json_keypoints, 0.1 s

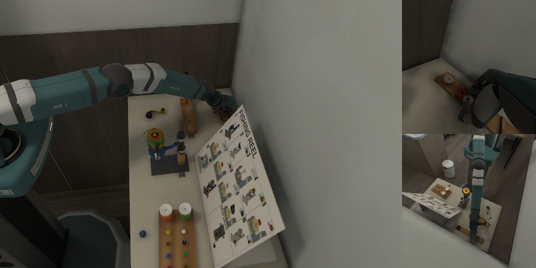R 721 400 8, -6 22 -97, 98 21 -1, 9, tips 17 29 106, 18 62 108, 7 43 73. Base. Camera 529 -512 973, 7 63 -77, 100 -7 4
{"arm": {"points": [727.7, 373.1, 125.2, 706.3, 396.5, 8.6, 734.9, 402.6, 8.2], "thumb": [17.3, 28.5, 106.2], "index": [17.8, 62.0, 107.7], "middle": [6.7, 43.4, 73.4]}, "base": [0.0, 0.0, 0.000]}

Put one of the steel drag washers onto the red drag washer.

{"arm": {"points": [727.6, 373.2, 125.2, 710.8, 397.5, 8.5, 730.3, 401.6, 8.2], "thumb": [18.3, 36.4, 103.4], "index": [19.8, 54.0, 103.9], "middle": [6.7, 43.3, 71.0]}, "base": [0.2, 0.0, -0.001]}
